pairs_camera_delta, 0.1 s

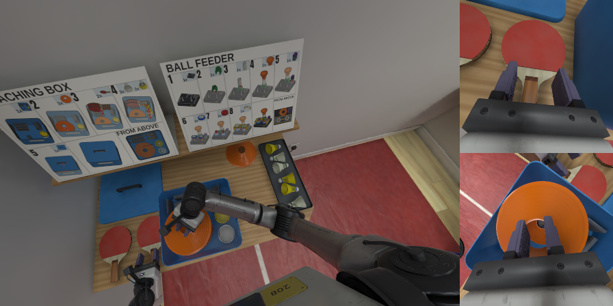R -170 282 626, -32 81 49, -86 -47 20, 25. L -362 456 751, -23 -54 81, 96 -26 11, 56. Base. Head -21 67. Camera 1743, 0 -40 -92

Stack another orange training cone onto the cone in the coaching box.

R: position x=+0 y=+3 z=+5 grip=+2 | L: position x=+0 y=+0 z=+0 | base forward=+0 left=+0 turn_left=+0.0
